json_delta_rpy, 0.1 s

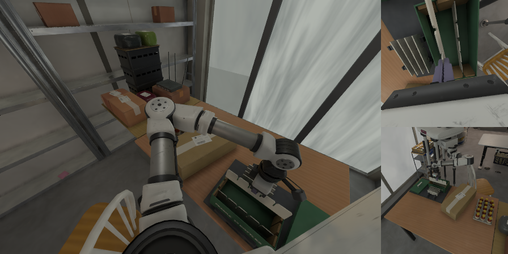R 354 -333 171, 0 0 -100, -45 89 0, 2. Base. Head -21 41. Camera 249 -29 669, 70 -26 -66, -35 -94 0

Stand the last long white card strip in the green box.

{"arm": {"position": {"x": -0.6, "y": 0.9, "z": -0.3}, "grip": 0.00}}
